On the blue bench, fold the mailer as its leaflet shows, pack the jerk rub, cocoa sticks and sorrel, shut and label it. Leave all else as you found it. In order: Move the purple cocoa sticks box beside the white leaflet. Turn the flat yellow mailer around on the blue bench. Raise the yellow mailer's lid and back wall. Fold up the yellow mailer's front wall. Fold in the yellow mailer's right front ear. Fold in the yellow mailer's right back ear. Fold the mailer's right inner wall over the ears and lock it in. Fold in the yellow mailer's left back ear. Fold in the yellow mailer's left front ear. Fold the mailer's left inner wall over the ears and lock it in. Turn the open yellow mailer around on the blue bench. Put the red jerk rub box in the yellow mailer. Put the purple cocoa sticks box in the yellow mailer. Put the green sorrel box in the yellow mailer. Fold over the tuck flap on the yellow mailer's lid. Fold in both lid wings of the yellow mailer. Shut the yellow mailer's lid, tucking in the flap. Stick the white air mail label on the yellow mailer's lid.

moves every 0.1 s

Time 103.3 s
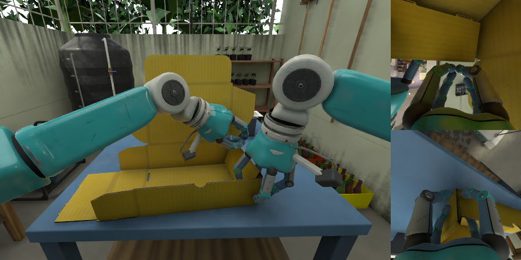C522 R532556316488598513404485523033t500477623i523500623m500523623r477500623e598520270 L529540343576554536435560547003t500508623i509500624m500492623r469500623e437524274 E500522

Lr504500500
Rm500495499r506500498 Lr504500500
R500498499 Lr504500500
Lr504500500
Lr504500500
Rt500508500i499500500m500493500r507500501 Lr504500500
Rt500513500m500492501r508500501 Lr504500500
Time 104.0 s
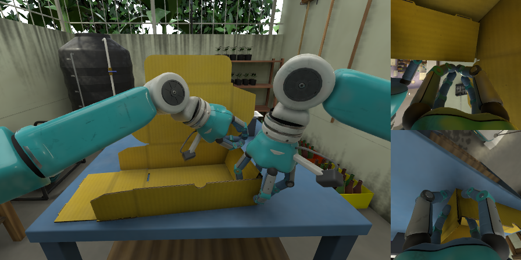C522 R532556315488598513404485523032t500479623i523500623m500524624r478500623e598520270 L529540343576554536435560547003t500508623i509500624m500492623r477500623e437524274 E500522

Rt500514499 Lr504500500
Rt500513498 Lr504500500
Rt500508498 L500499500r504500500
Rt500508498r506501498 Lr505500500
Rt500510496r504501499 Lr505500500
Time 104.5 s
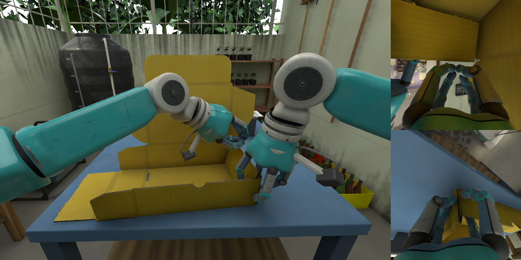C522 R532556316488598513404485523016t500493623i522500623m500523626r481500625e598520270 L529540343576554536435560547003t500508623i509500624m500492623r482500623e437524274 E500522

Lr505500500
Rt500502498 Lr505500500
Rt500502497r503500500 Lr505500500
Rt500503495r504500500 Lr505500500
Rt500504494r505500500 Lt500495497i491500495m500508495r508500496
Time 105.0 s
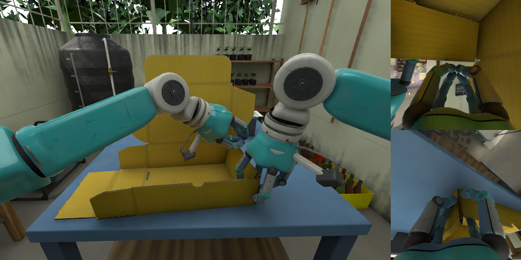C522 R532556315488598513404485522016t500495622i522500623m500524627r484500625e598520270 L529540343576554536435560547003t500508623i509500624m500492623r488500623e437524274 E500522

Rr505500500 Lt500499500i499500499m500500499r503500500
Rt500505498m500495497r505500499 Lm500499500
Rt500506501m500488498r506500499 Lt500501501
Rt500511498 Li499500500
Rr504500500
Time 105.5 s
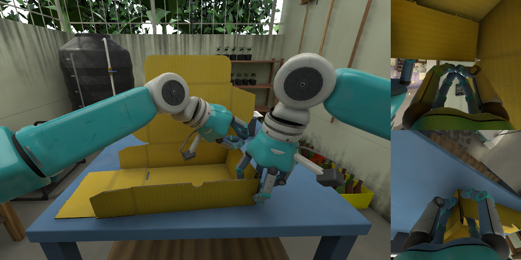C522 R532556315488598513404485523014t500498621i522500623m500524627r488500626e598520270 L529540343576554536435560547003t500508623i509500623m500492623r491500624e437524274 E500522

Rt500506500m500487497
Rt500502500r504500499
Rt500499500
hold
hold
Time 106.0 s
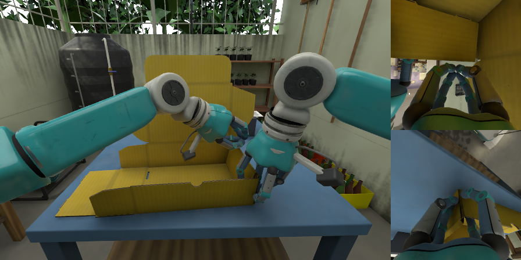C522 R532555315488598513404485522014t500497623i522500623m500524628r489500626e598520270 L529540343576554536435560547004t500508623i509500624m500492623r491500624e437524274 E500522

Rt500499498
Rt500496499r505500499
Rt500495498r506500499
Rt500499497
Rt500501500 L501499499
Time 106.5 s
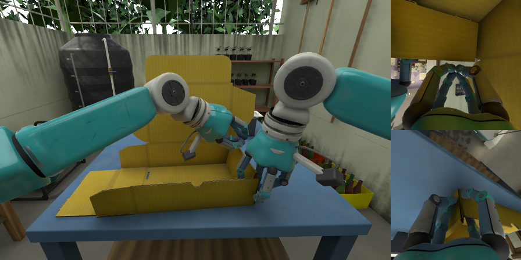C522 R532555316488598513404485523017t500494620i522500623m500523628r491500627e598520270 L529540343576554536435560547004t500508623i509500624m500492623r491500624e437524274 E500522

Rt500503501r504500498 L505502499500506500500
L509506500500512500500
L509507500500513500500
L507507499500510499500
L502508499500506500500
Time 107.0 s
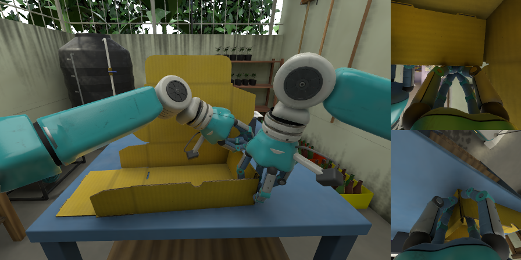C522 R532555316488598513404485523014t500496622i522500623m500523628r490500627e598520270 L533542343582553522445561558004t500509623i506500623m500491623r491500624e441520277 E500522

L499510500
L497512500
L496514500i503500501
L496517500i504500501
Rm500494499r505500498 L495519500
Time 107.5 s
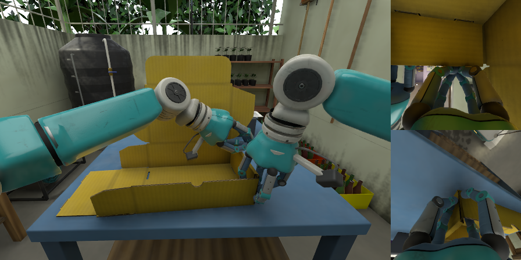C522 R532556316488598513404485523009t500496621i522500623m500517627r490500627e598520271 L533543343582553522446560558005t500508623i505500622m500490624r491500624e441520277 E500522

Rm499495499r507501498 Li505500502
Rm499494499 Li506500502
Rm499493499 Li507500502
Rm499493498 Li508500503
L496517500500499500500i509500503
L497513500501499497500t500501500i510500503
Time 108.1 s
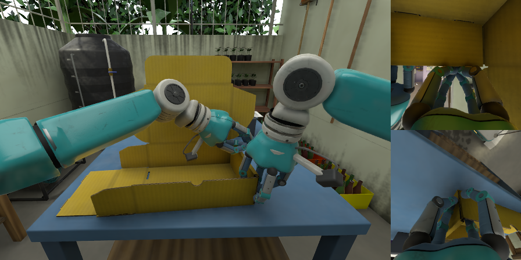C522 R532556316488598513404485523008t500496622i522500623m500517628r491500627e598520271 L532543343583552522446561558005t500508623i505500622m500490624r491500624e440520277 E500522

L498509500502500493500
L499505500503500491500i511500504
L500501500503500490500i512500504
L501498500504500489500
L502495499504499489500
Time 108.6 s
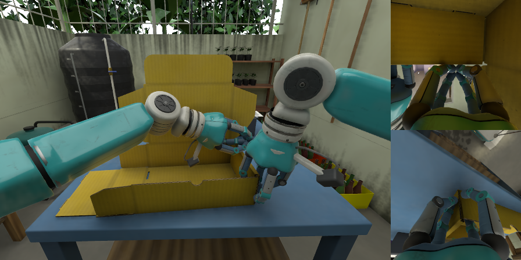C522 R532556315488598513404485523008t500496622i522500623m500517628r492500627e598520270 L532541343590536524457566561005t500509623i510500623m500491623r491500624e440525273 E500522

L502496499503499493500i508500503
Rm500492498 Li505500502
L500499499500500499500i501500501
Rm500491498 Lt500499500i499500501
Rm500501499 L500499499i497500500
Rm500489495 Li496500499
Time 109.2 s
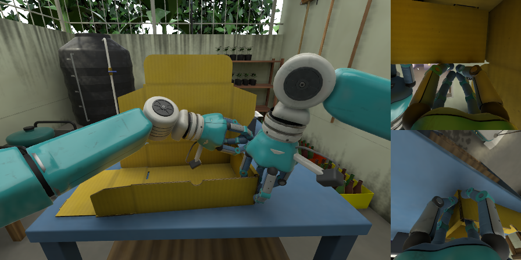C522 R532556315488598513404485523008t500496622i522500623m500517628r491500627e598520270 L533541343592531525460568562005t500509623i514500626m500491623r491500624e440527271 E500522

Li495500498
Li496500498
hold
Li498500499
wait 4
L500502499
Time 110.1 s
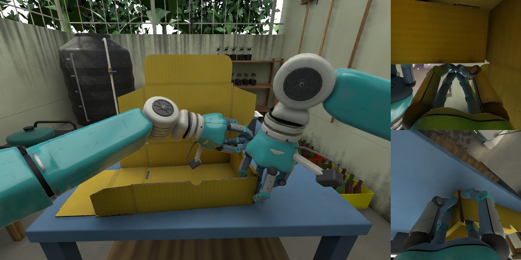C522 R532556315488598513404485523008t500496622i522500623m500517628r492500627e598520270 L533541343592531525460567562004t500509623i509500624m500491623r491500624e440527271 E500522

L499506499
L498508499
L498510500
L497513500
L497516501
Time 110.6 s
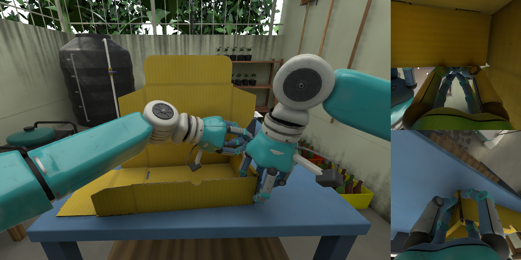C522 R532556316488598513404485523008t500496622i522500623m500517628r491500627e598520271 L533542343592530525461568562005t500509623i505500622m500490624r491500624e441527271 E500522

L496517501i504500501
L496518501t500499500i505500501
hold
L496519501i506500502
L496519501i508500502
L496521501t500500499
L496522501i510500503
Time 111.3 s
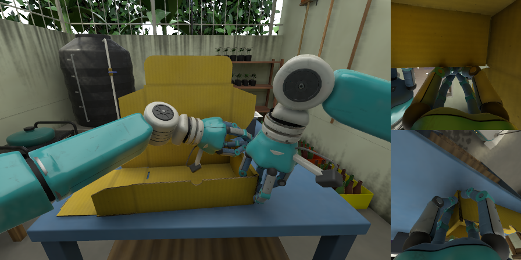C522 R532556316488598513404485523008t500496622i522500623m500517628r491500627e598520271 L533543343592530525461568562005t500508623i504500621m500490624r491500624e441527271 E500522

hold
L495523501i512500504
Li513500504
Lt500501500i514500504
Li515500505
R500500502 L500501502500500500500t500502500i517500505 B500500500
Li519500506
Lt500501500i517500505
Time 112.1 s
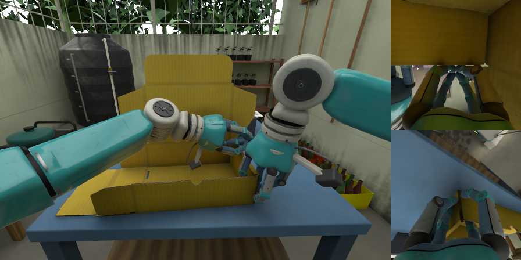C522 R532556316488598513404485523008t500496622i522500623m500516627r492500627e598520270 L533542343592531525460568561006t500510623i509500623m500491623r491500624e441526271 E500522

L500504498
Li513500504
Rm500495498r503500499 Li512500505
Rm500500501r500500501 Li511500504
Rt500498500i502500500m500501500r498500499 Lt500499501
Rt500497500i503500500m500502499r497500498
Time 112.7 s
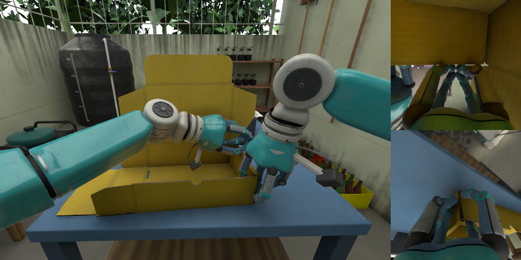C522 R532556316488598513404485523010t500495622i522500623m500518628r491500628e598520270 L533542343592530525461568562006t500510623i510500624m500491623r491500624e441526271 E500522

R500500500t500495500i505500500m500503499r495500498 Lt500499500i509500503
Rt500490501i508500500m500508498r488500498
Rt500482501i515500500m500514495r478500496
Rt500478501i518500500m500515496r475500496 Li509500503
Ri512500500m500510498r484500499
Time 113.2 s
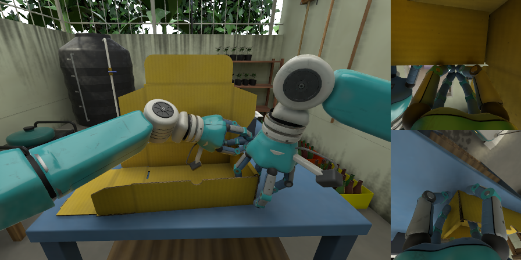C522 R532556316488598513404485523038t500477623i536500624m500529624r473500623e598520270 L533542343592530525461568562005t500509623i510500624m500491623r491500624e441527271 E500522

Ri504500500m500504500r493500501 Li508500503
Ri498500500r500500501
Ri495500500m500499500
Ri493500500 Li508500503
Ri493500500
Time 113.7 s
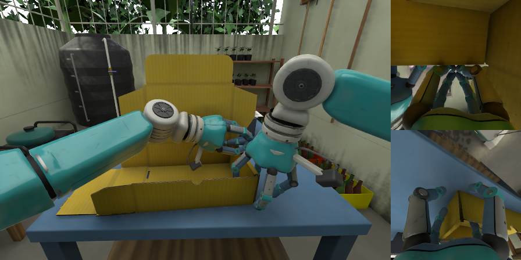C522 R532556316488598513404485523051t500468623i538500624m500533624r467500623e598520270 L533542343592530525461568562005t500509623i509500624m500491623r491500624e441527271 E500522

hold
L500506498
R499499500500505500500 L499507498501500500500i507500502
R498499501500513500500 L499508498502500501500
R497500502500518500500 L500506499
